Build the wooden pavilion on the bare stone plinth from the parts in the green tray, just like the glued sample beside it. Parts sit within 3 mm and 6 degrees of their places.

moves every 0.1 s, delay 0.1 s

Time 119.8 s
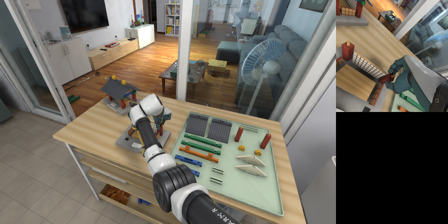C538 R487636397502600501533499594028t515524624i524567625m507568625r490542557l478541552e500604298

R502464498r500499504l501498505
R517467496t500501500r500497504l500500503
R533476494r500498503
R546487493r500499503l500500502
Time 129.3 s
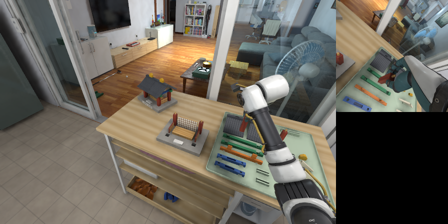C538 R580610378500600500540500592015t516531624i524561625m506562625r490542556l478542551e580608290

R445501503500501500500
R445502504
R445502505499501500500
R446502507
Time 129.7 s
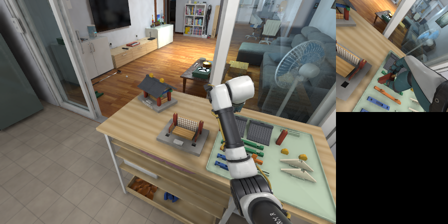C538 R557611380500600500541500591015t516531624i524561625m506562625r490542556l478542551e554615298

R446502508500501500500
R446502509
R446502510500501500500
R447502512501501500500
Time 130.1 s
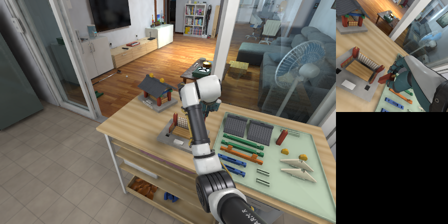C538 R534613384500600500543500590015t516531624i524561625m506562625r490542556l478542551e530615300

R447502513501501500500
R448502514500501500500t500511497m499496499r500501500
R450505515500501500500
R454509515
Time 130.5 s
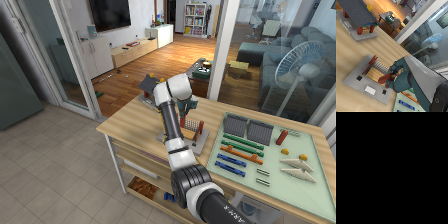C538 R510615392500600499544500590015t515531624i524561625m506562625r490542556l478542551e509606301

R463518511501501500500
R474525508
R485529504
R492527501
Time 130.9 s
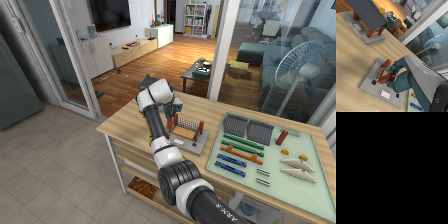C538 R498624396501600500545500589015t515531624i524561625m506562625r490543556l478542551e504603300

R496522499
R499515499
R499507499
hold
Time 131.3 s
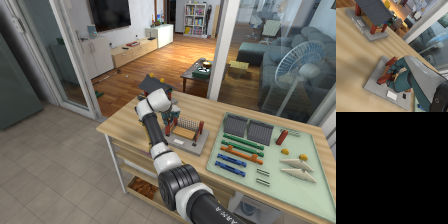C538 R497633396500600500545500589015t515531624i524561625m506562625r490543556l478542551e504605299

hold
hold
R500498499
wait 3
R499498498500501499500
R499498498500503498500
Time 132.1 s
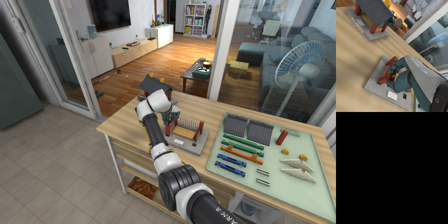C538 R497633396500600500545500589015t515531624i524561625m506562625r490543556l478542551e504606299

R498500498500503498500
R499502498
R500503498
R500503499
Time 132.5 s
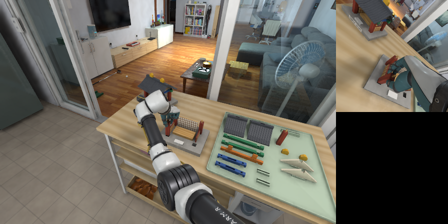C538 R497634396502600500548499588015t515531624i524561625m506562625r490543556l478542551e503605299

R499503499
R499504499
R499504498
R500505498
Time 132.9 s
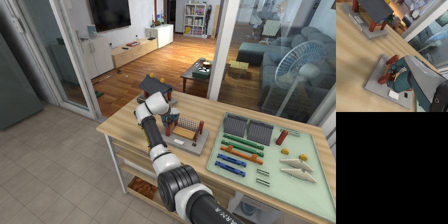C538 R497636396502600500548499588015t515531624i524561625m506562625r490543556l478542551e503606298

R500504499
hold
R499499499t502511497i500495499m500495498
hold
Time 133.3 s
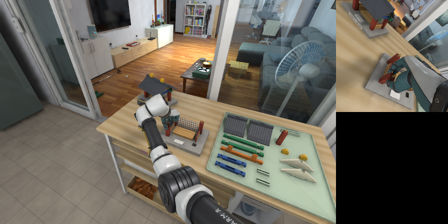C538 R497638396502600500548499588015t515531624i524561625m506562625r490543556l478542551e504606298

hold
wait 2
Rt501510497
R499497499t500504499i499498499m500498499
Rt500499500i500501500m500501500
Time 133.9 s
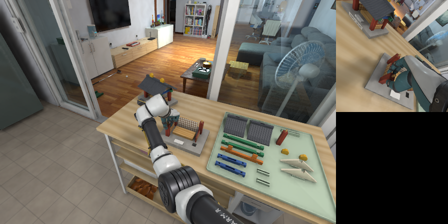C538 R497638396502600500548499588016t515531624i525561626m506562625r490543556l478542551e504606298

R500497499t500497500i500503500m500503500
R500492498t500495500i500505500m500505500
R500484498t500494500i500508500m500506500r500500503l500499503
R500472499t500497500i500506500r500499504
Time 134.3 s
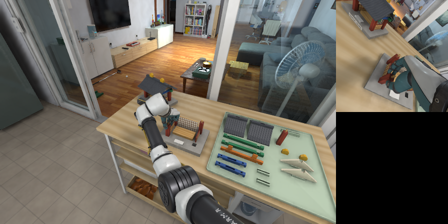C538 R497635396502600500548499588025t515526624i524566626m506567625r490543557l478542551e503606298

R503464499i499503500r500498507l501498506
R517467497l500499504
R534476496r500500503l500500503
R547489495r500500502l500500502
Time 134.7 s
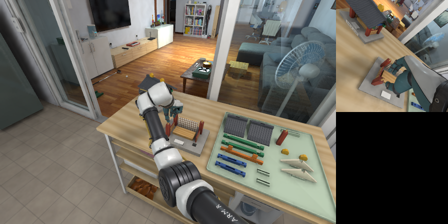C538 R502624396502600500548499588029t515525624i524569626m506569625r490541563l478540557e504604300

R552495495r500500502
R554499494500499500500
R553498495r500500502l500500501
R553499495r500499501
